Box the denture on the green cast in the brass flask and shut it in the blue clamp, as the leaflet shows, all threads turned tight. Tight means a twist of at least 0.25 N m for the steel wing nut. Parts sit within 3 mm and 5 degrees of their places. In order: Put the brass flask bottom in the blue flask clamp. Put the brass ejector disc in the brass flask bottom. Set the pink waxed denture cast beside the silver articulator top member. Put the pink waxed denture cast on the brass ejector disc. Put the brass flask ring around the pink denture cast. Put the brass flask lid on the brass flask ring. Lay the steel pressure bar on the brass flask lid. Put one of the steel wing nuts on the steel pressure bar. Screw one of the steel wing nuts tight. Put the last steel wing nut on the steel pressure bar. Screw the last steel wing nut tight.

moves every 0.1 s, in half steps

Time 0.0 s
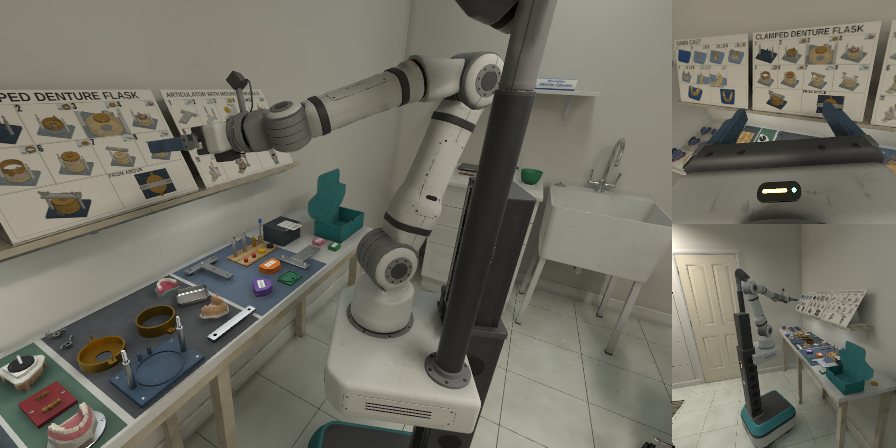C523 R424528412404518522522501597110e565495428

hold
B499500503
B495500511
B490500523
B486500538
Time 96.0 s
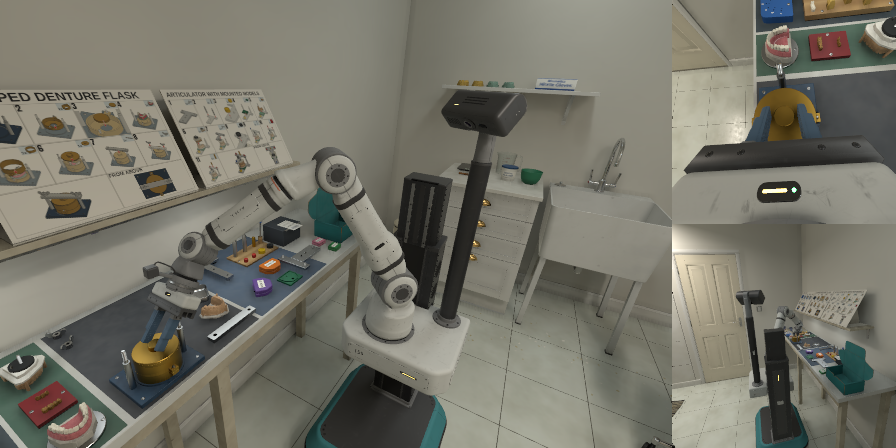C523 R403637393468575443413500549038e499548447

R500480500
R502462502
R510452515494502503500
R518452532489504505500
R530450553485504510500
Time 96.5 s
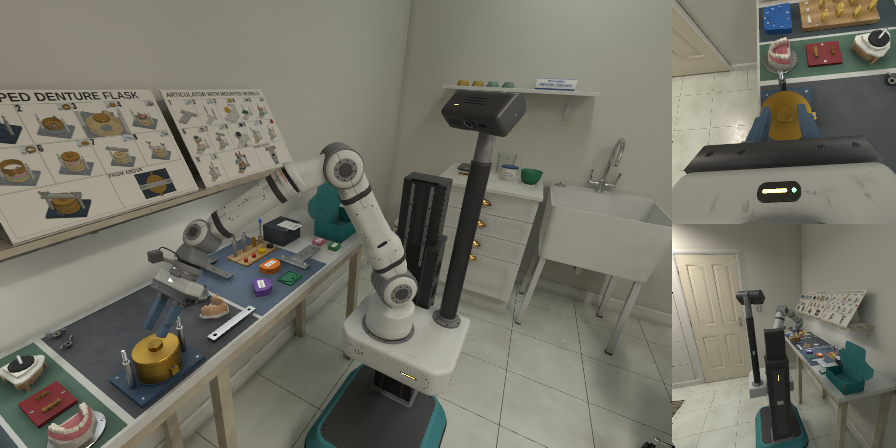C523 R405628396465572440414500551038e505544450

R541454566485504510500
R553478577489506507500
R559506580
R561528576500502500500
R562544572502502498500
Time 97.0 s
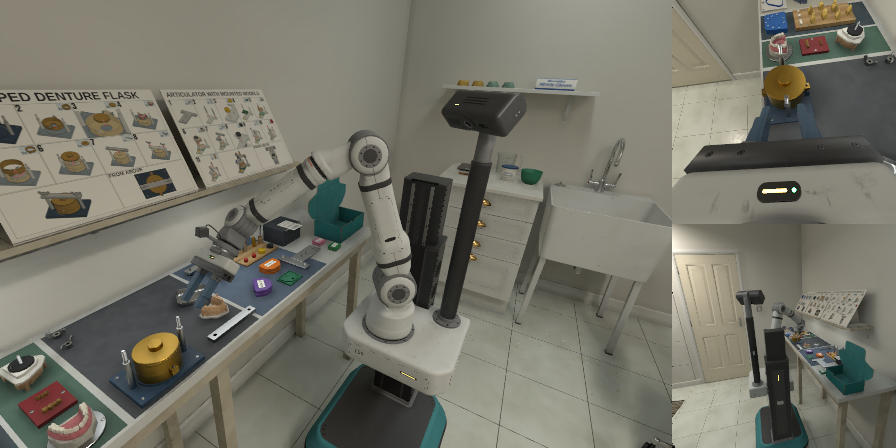C523 R419625416459565436416500554038e521538458

R562554570504504496500
R558556570504504496500
R551558567504504498500
R545558564506504497500
R532550551506504497500
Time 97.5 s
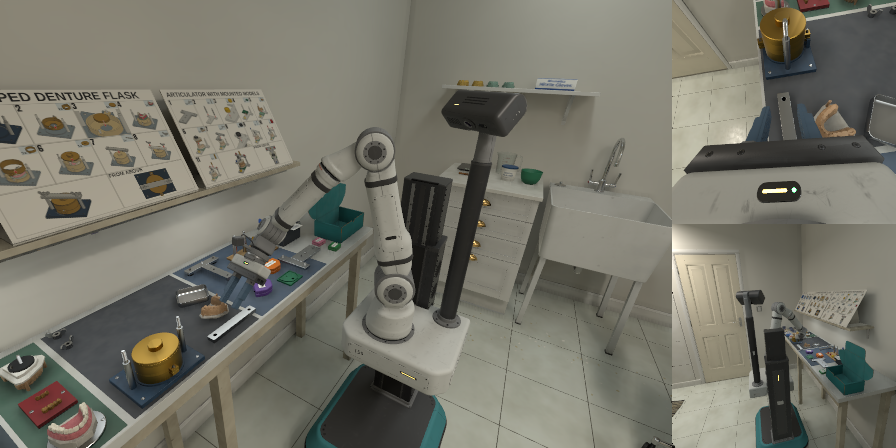C523 R434640434458568440418500557038e525537462

R520538538504504498500
R508522521
hold
R500500500
hold
R498502498
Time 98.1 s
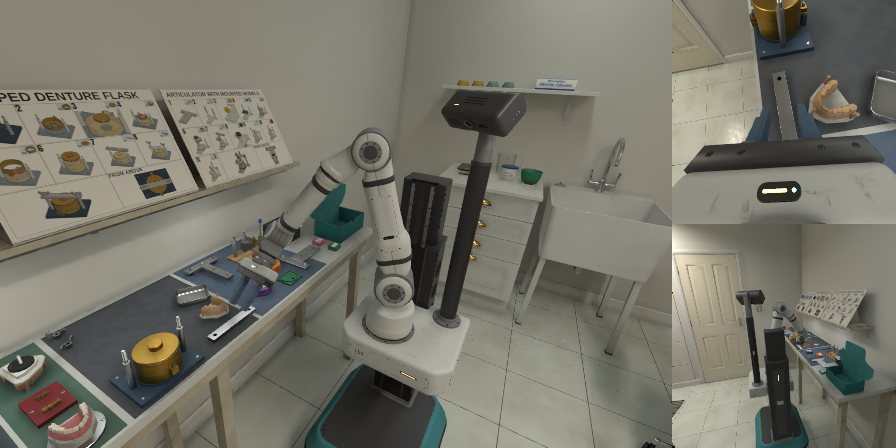C523 R437646440458569442419500559038e523537464

R491514487500496500500
R483526476500490500500
R483532474500490500500
R488530479500492502500
R495526489
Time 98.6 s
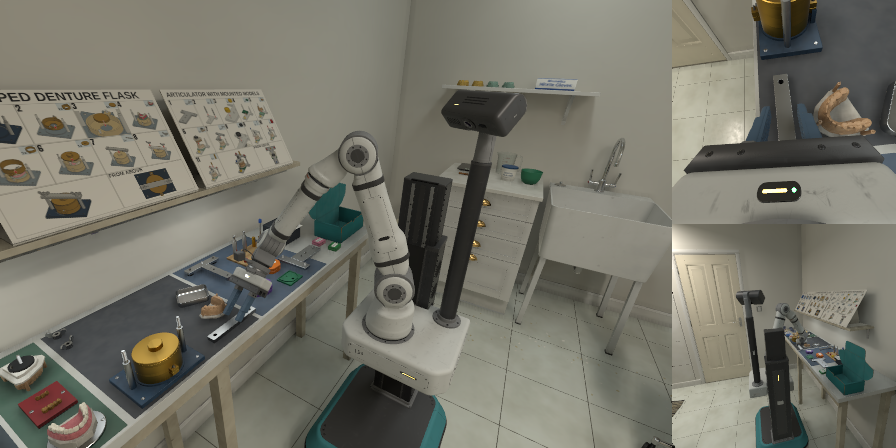C523 R433652434461569439415499553038e514540463

R498522496500498500500
R500514500
R500504500
hold
R500498500500500500462
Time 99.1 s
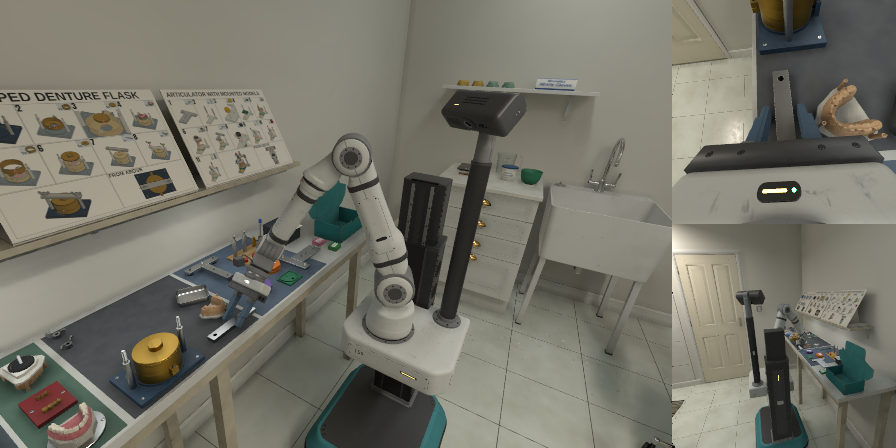C523 R433655434462569439415499552038e511541464

hold
R500500500
hold
hold
hold
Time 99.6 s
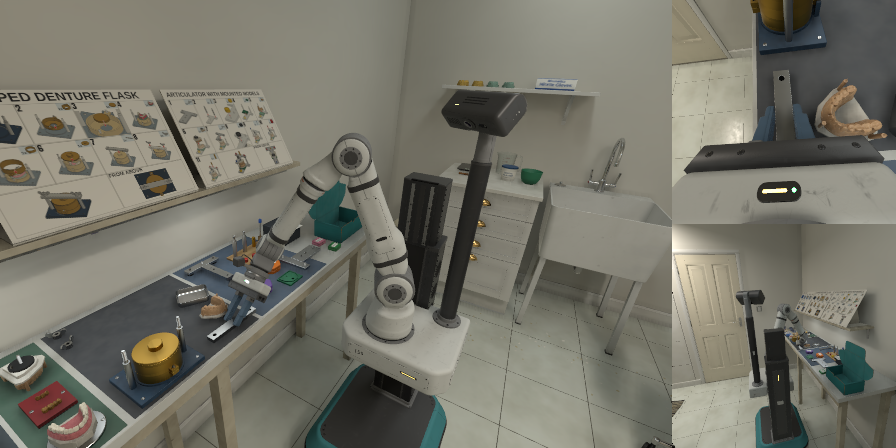C523 R433655434462569439415499552025e511541464

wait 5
R500502498
hold
hold
R501484494
R505466487
R517456470500496500500
R529456451500494500500
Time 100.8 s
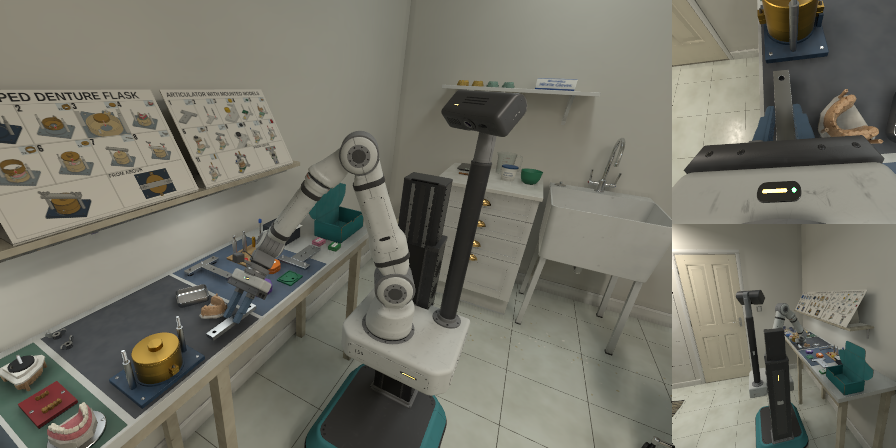C523 R434650431463570439414499551025e517539462

R532454428500492498500
R527448417500490498500
R495446418
R460444424498498502500
R436446430
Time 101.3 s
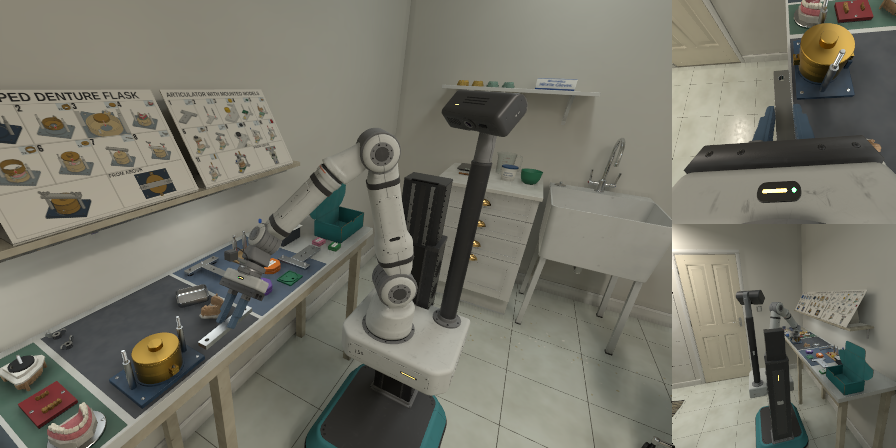C523 R435636410467570437411500547025e526537457

R430448433498502500500
R429452435498504500500
R431456439
R442464452498504502500
R456474467500504500500
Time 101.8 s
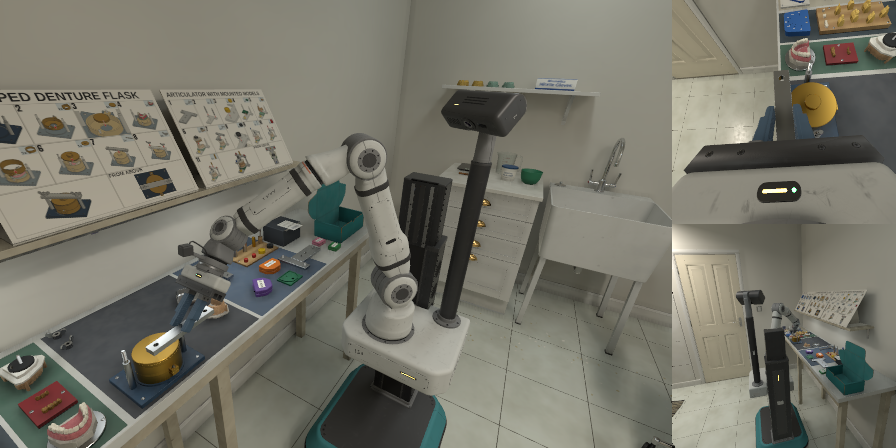C523 R418625393465570437413500549025e517540451

R476486482
R491494495
hold
hold
hold
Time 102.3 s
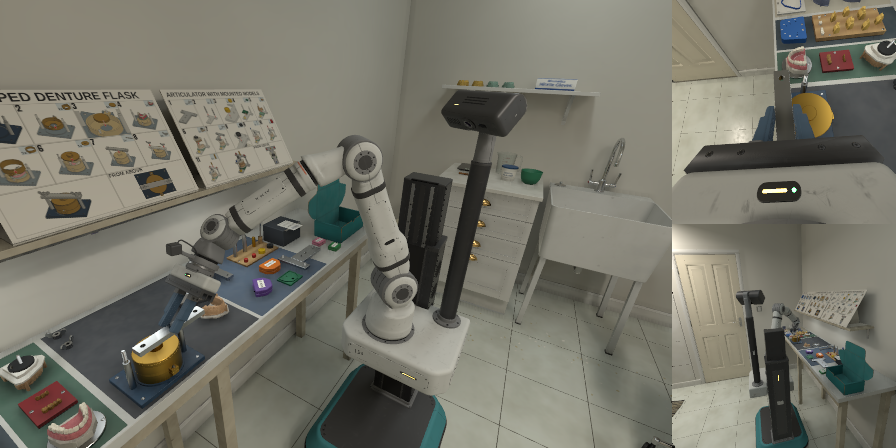C523 R415623391465570438413500549025e515540450

hold
R482498504
R462498506
R452500507498502500500
R456498505
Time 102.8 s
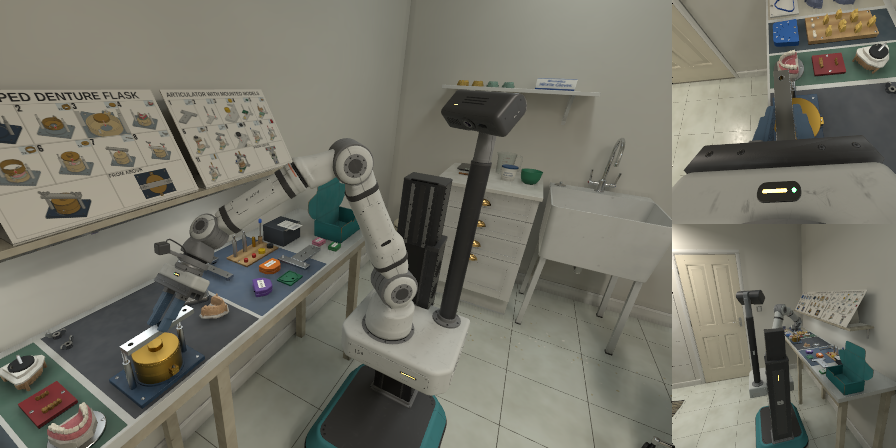C523 R407623392465570438413501550025e509542449

R468502505
R480510504
R492512501
R498514500
hold
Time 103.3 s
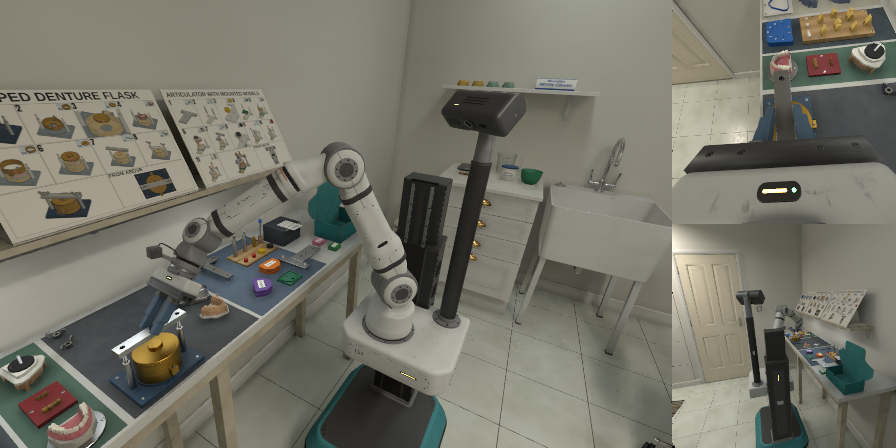C523 R403627392464569438413501550025e504545449

hold
R502498502
hold
R500500500
R500506500
R500514502
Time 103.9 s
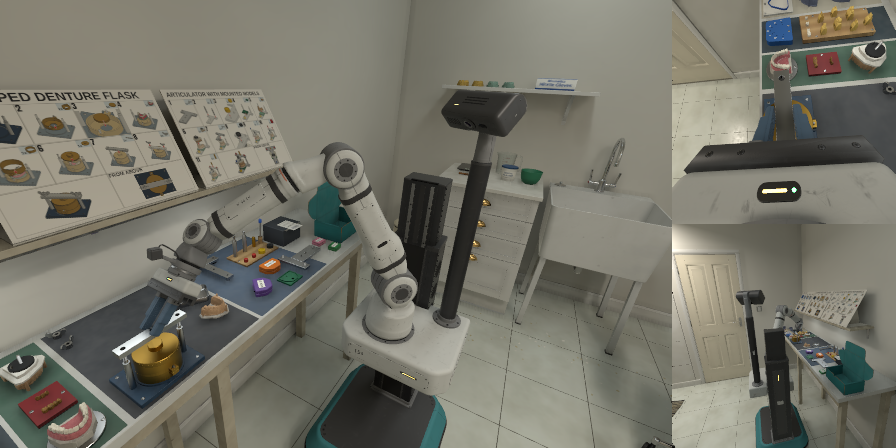C523 R403628392464569438414500550025e504545449

R502518502
R502518502
R502518502
R500518502
hold
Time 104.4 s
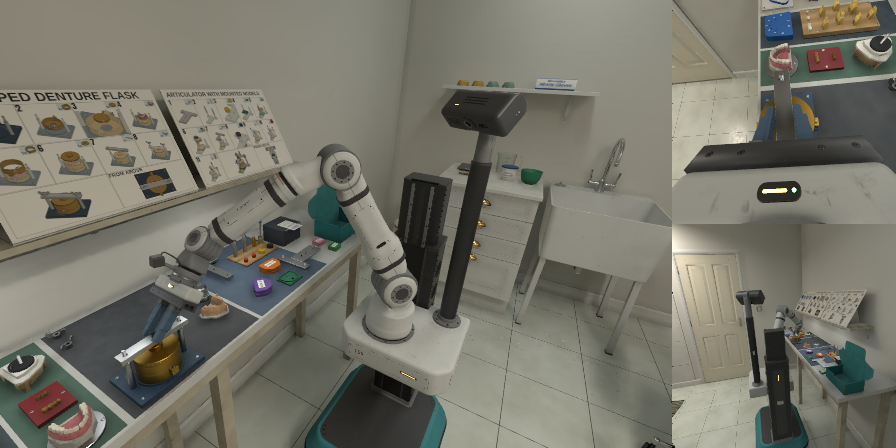C523 R403632392464569437413500550025e502546448

hold
R502508504
R502504504
R500504504
hold
R498504504
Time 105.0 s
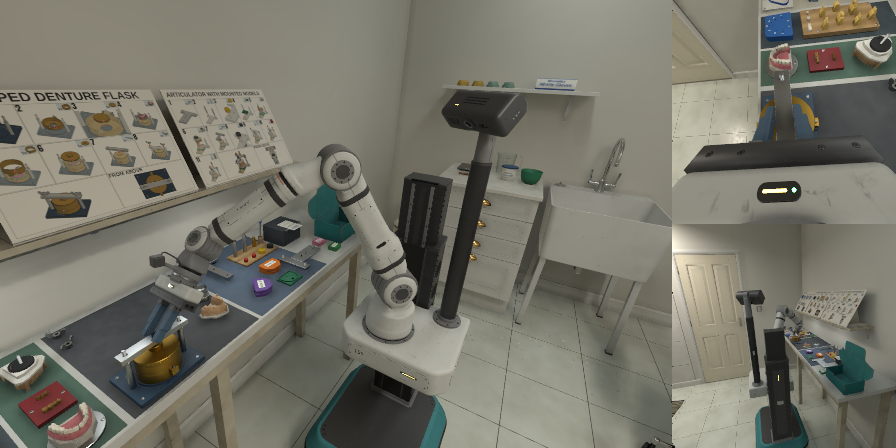C523 R403632392464569437413500550025e502546448

hold
R498504502
R500504500
hold
R502504500
R504504500
hold
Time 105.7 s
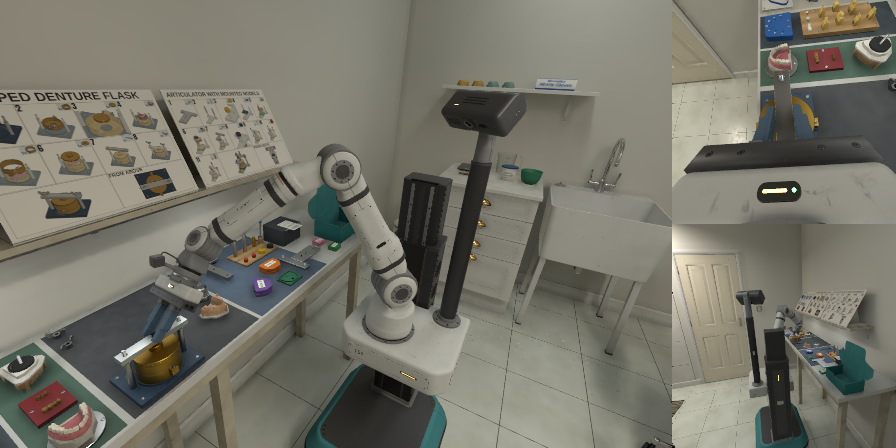C523 R403632392464569437413500550025e502546448

R504504502
hold
R504504504
hold
R502504504
R502504502
R502508502
R502512502502500500500
hold
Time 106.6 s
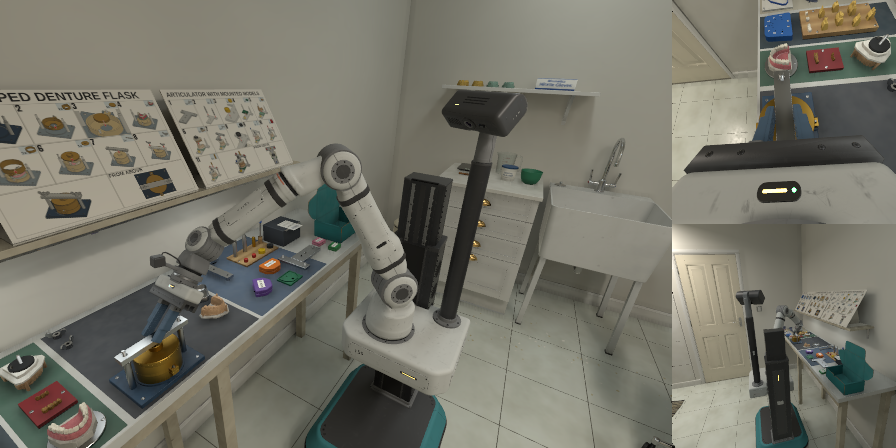C523 R403632392463569437414499550025e502546448

hold
R500508502
R500504500
hold
hold
R500504498
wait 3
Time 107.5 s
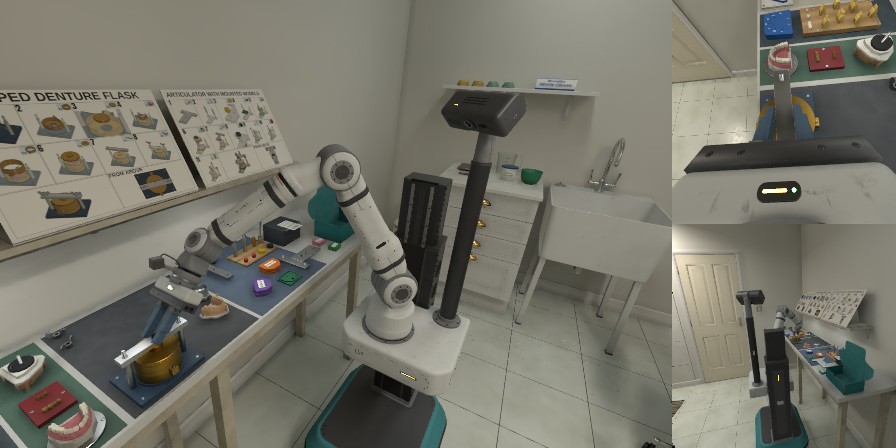C523 R403633392464570438414500550025e502546448

R500498500
R500500502
R500502502
R502502502
R502500502
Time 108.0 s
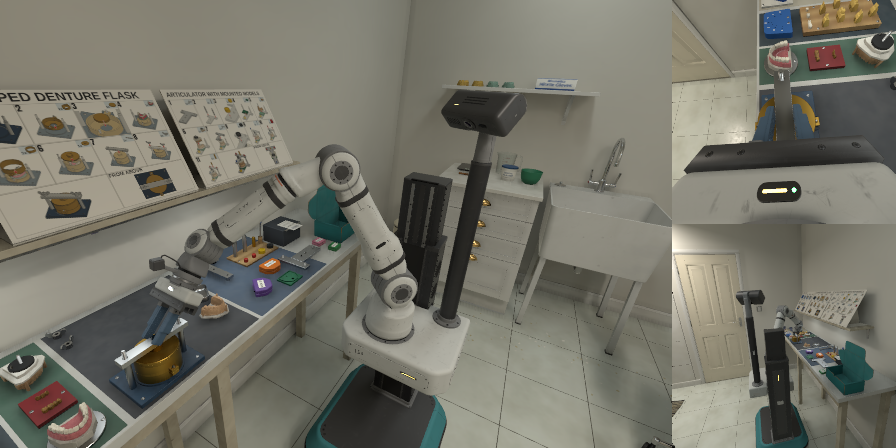C523 R403633392464569438414500550025e502546448

hold
hold
R500500500500500500512
hold
hold
hold
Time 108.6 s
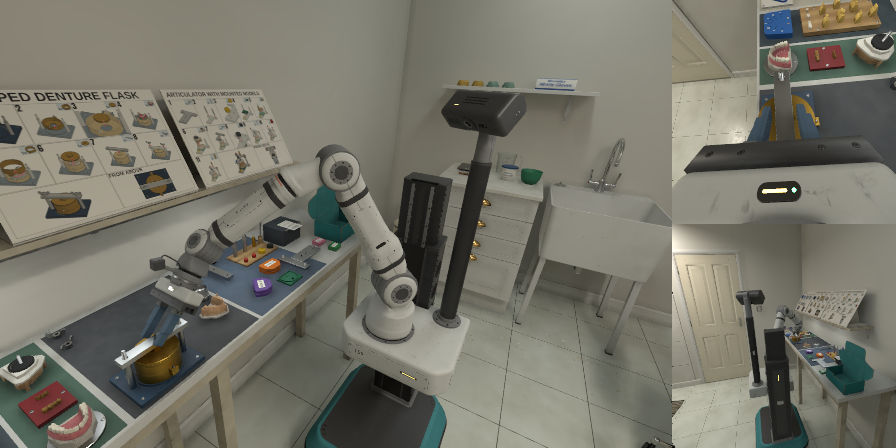C523 R403634392464569438414500550037e502546448

hold
hold
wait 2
R500480500
R500460500
R500450502
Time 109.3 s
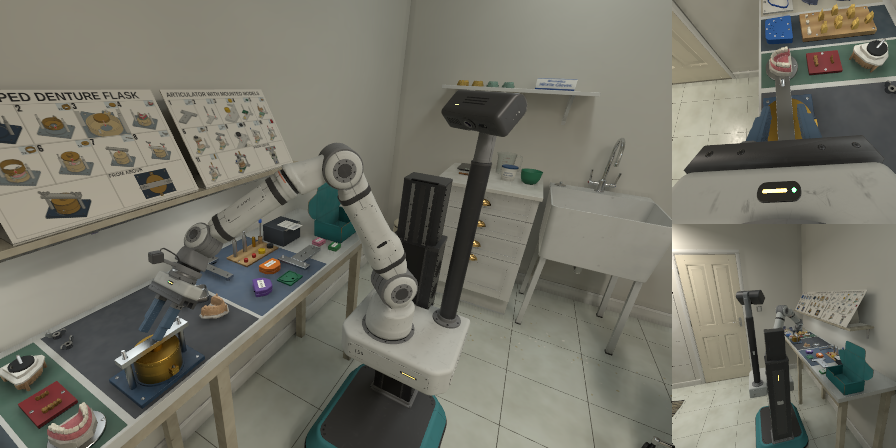C523 R403628392464569438414500550037e503545448

R492454503
R470472505498500500500
R447496510496500500500
R425524514494502503500
R414538519492502505500
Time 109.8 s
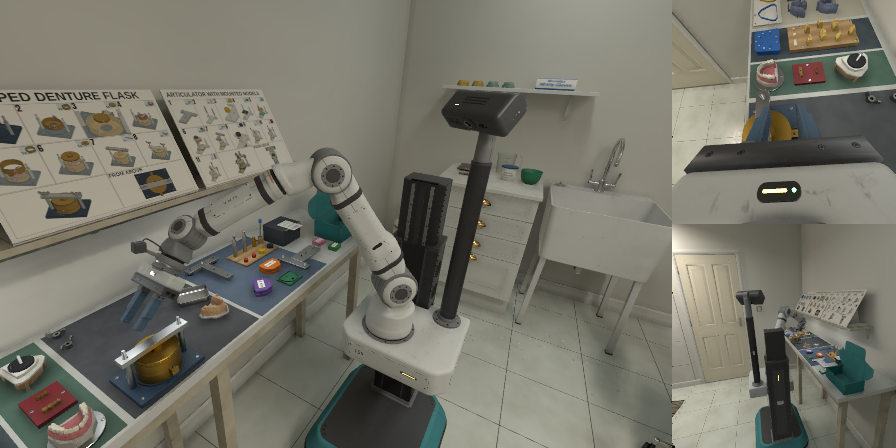C523 R390626395462567436414500551037e497549449

R410546524492502505500
R408550526494504503500
R408548528496504502500
R409544530496504502500
R407538534494502505500
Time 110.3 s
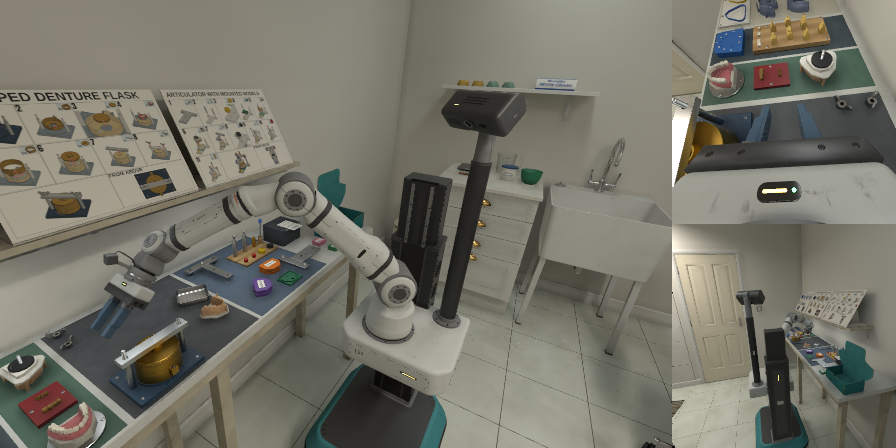C523 R365639402460563434415501553037e476565450

R405532536494502505500
R410526540494502505500
R416520539
R431512536496502502500
R450508525496504502500
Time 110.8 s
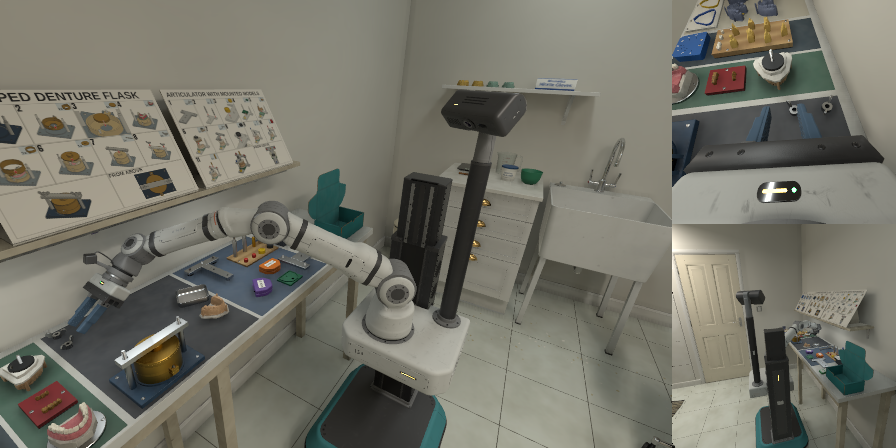C523 R343645413457559432416501554037e459588455

R475502513
R492498505
R498498502500500502500
hold
hold
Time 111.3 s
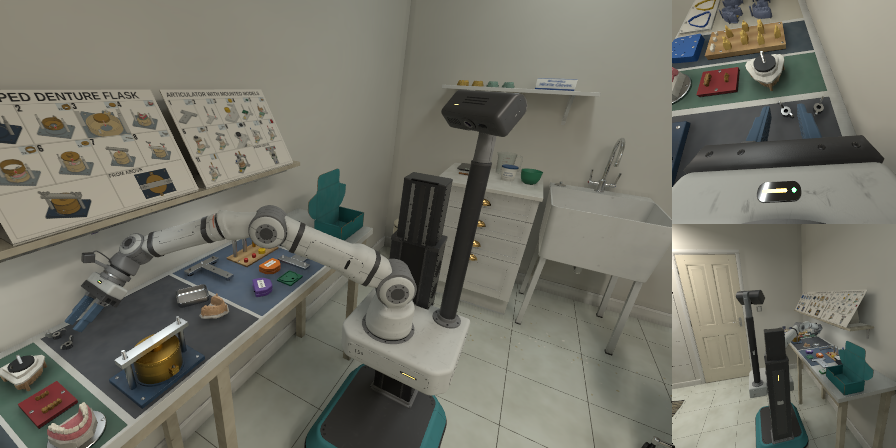C523 R341645414456559432416500554037e458591456

R491510487500498500500
R483520474500496502500
R483528474500496502500
R488524481
R493522489500498500500
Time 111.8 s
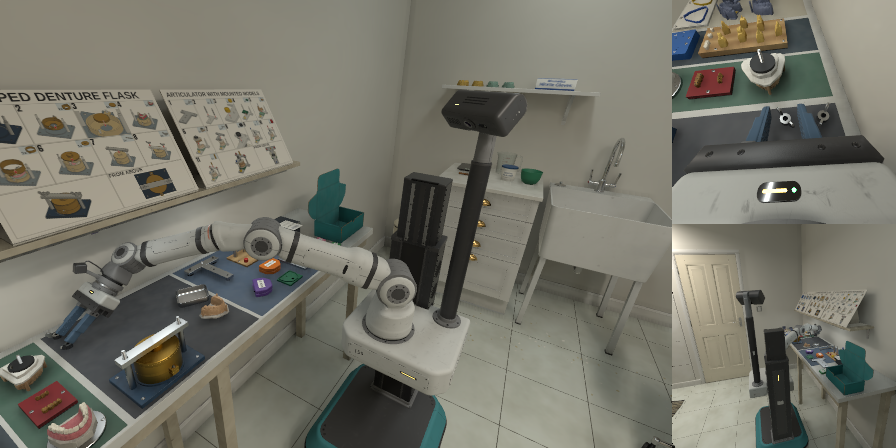C523 R338650409458558431415499552037e454600454

R495524494
R498522500
R500518502
R500510500
R500502500
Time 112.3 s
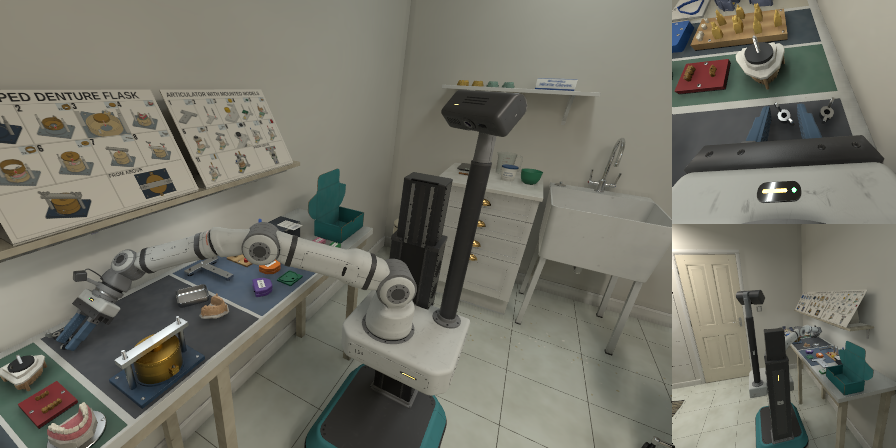C523 R337655408458559431414499551037e453603454

hold
R500500500500500500462
hold
hold
hold
hold
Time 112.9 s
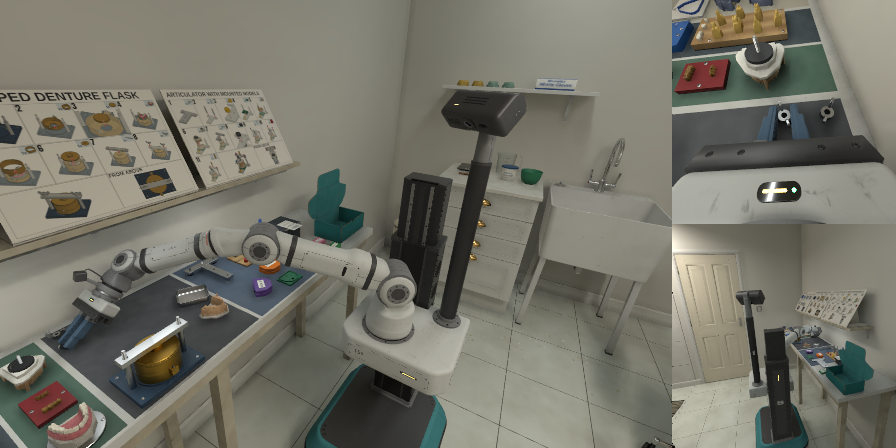C523 R337655408458559431414499551017e453603454

hold
hold
hold
R502480498500502500500
R508460495500506500500
R523452489500516500500
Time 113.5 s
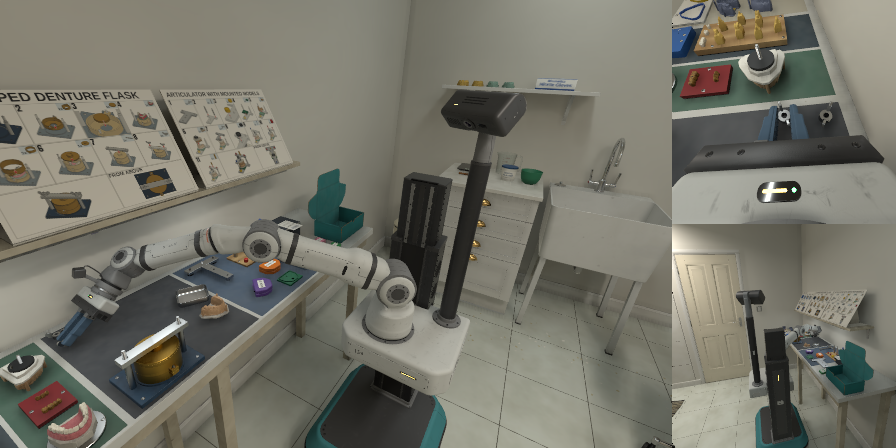C523 R338651408457559432415499553016e454599453

R538456484500526498500
R558458482500532498500
R574460480502534498500
R584460479502536500500
R588460476500538500500
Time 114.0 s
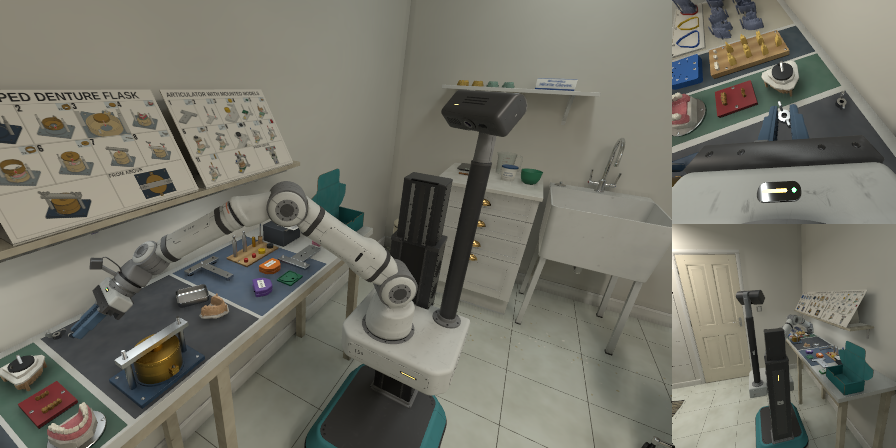C523 R354639403439558447434500576016e474568447

R590460474500538500500
R592458472500536500500
R591454470500536502500
R589454470500534502500
R591458466500534500500
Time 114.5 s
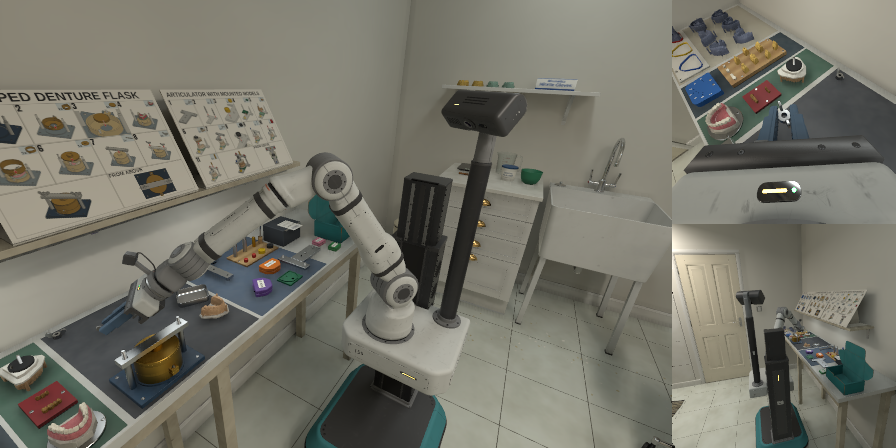C523 R379627395423557470464500593016e499549441

R588462460500536500500
R583472453502536498500
R575486448502534496500
R555500450500528496500
R536510460500522498500
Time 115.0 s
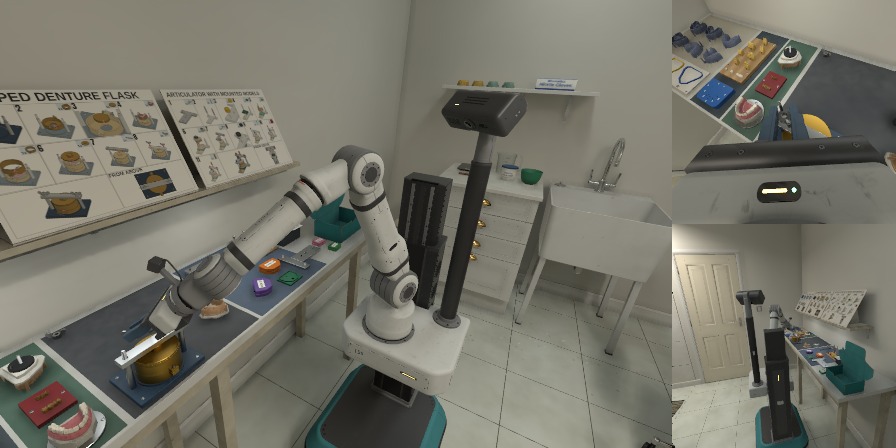C523 R400621383419559495494500600016e513544434

R518510476500512500500
hold
hold
hold
R482502500501500488500
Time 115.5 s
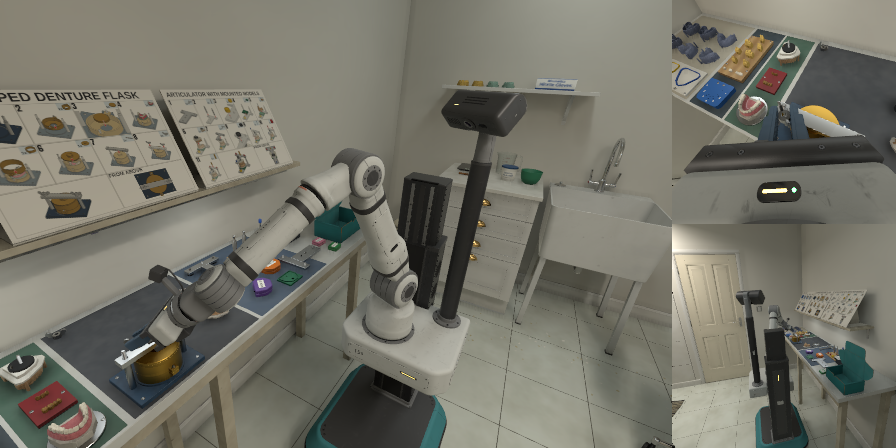C523 R402622380419559500500500600016e513545431

R466506500500500478500
R460508498499500476500
R466506498500500478500
R476506499500500484500
R486508500499498492500
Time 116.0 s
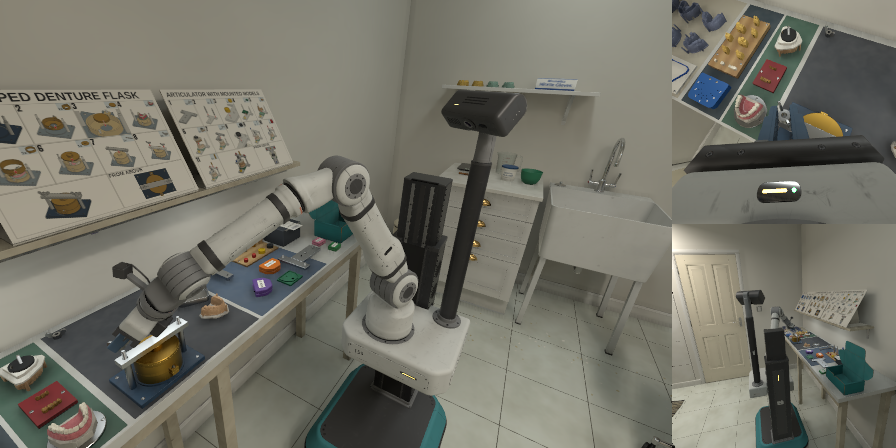C523 R393624380432573500500500600016e505549429

R496508500
R498506502500500500500
R500508502
R500506500
R502502500
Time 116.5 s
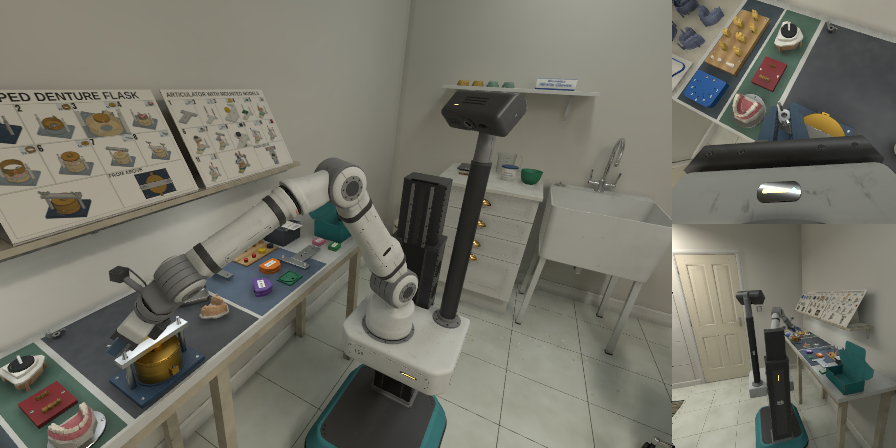C523 R393627380433574500500500600016e503550429

R504502500
R506500501
R506500501
R504500502501500510500
R502500500500500522500
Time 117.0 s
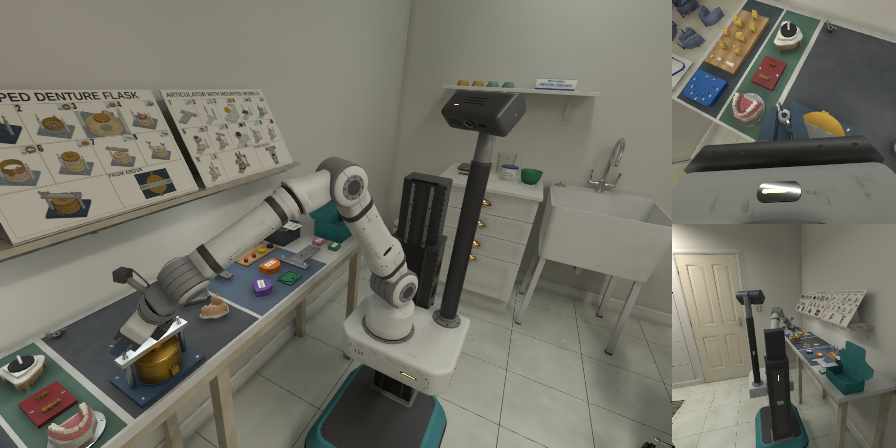C523 R394627380431572500500500600016e505549429

R502500500499500528500
R502500500499500526500
R500502498500500516500
hold
R498502500
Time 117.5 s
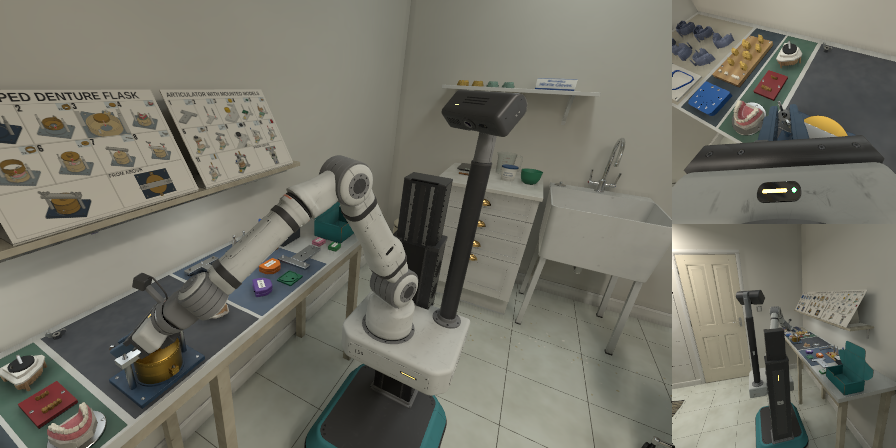C523 R394627380419559500500500600016e507549429

hold
hold
R500506500
R500512500
R498514500
R500512500
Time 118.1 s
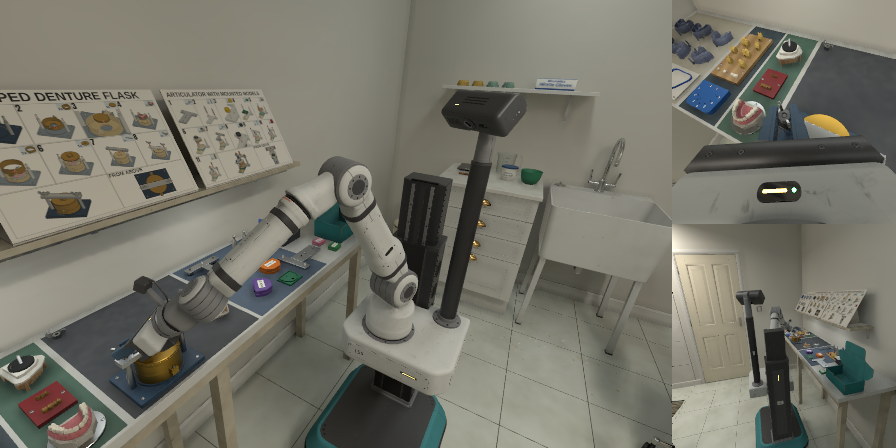C523 R394629380419559500500500600016e506549428

R500508500
R498504500500500500530
hold
hold
hold
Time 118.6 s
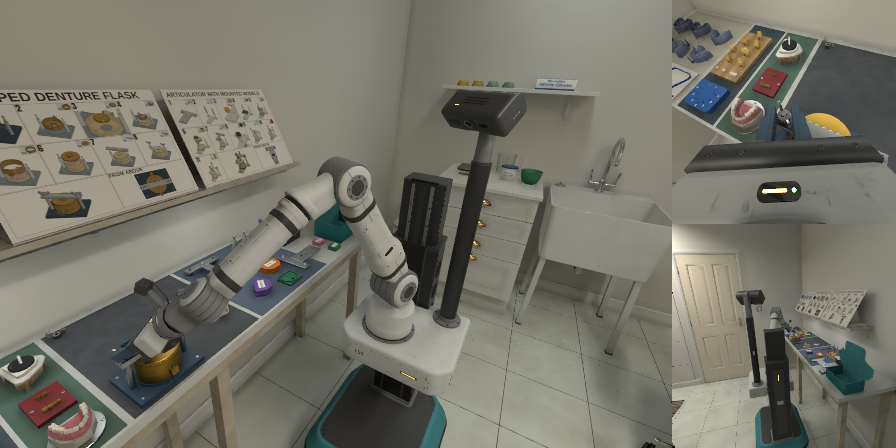C523 R394630380419559500500500600025e506549428

hold
hold
hold
hold
R504498498
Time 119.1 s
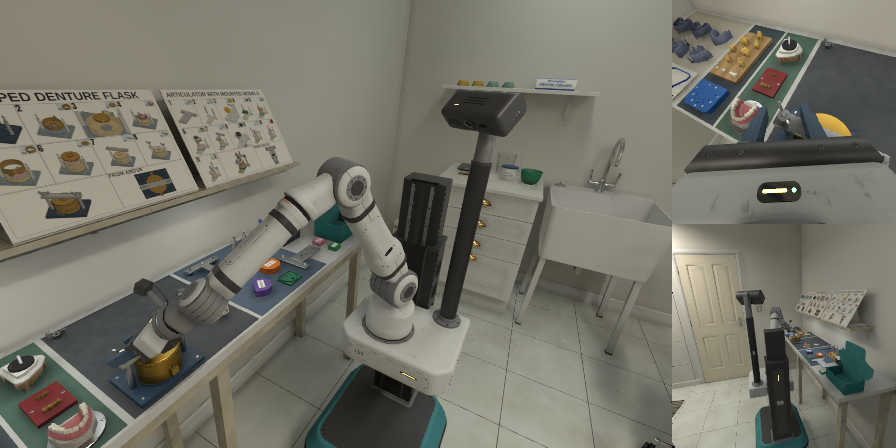C523 R394630380419559500500500600046e506549428

R522494483500500496500
R539490468499500492500
R531492454501500490500
R507498453501500488500
R479502458499500488500
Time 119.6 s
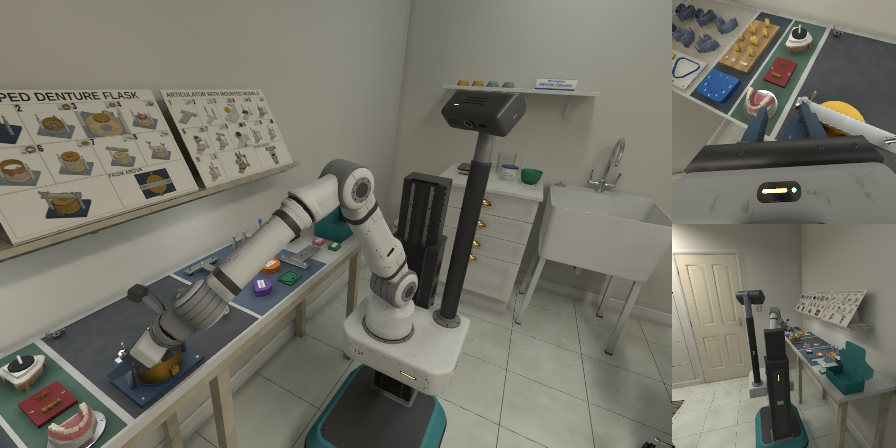C523 R399629371424565500500500600047e507550425

R458500468499500490500
R447504494501500490500
R447506514499498490500
R466502536499498490500
R491498547499500490500
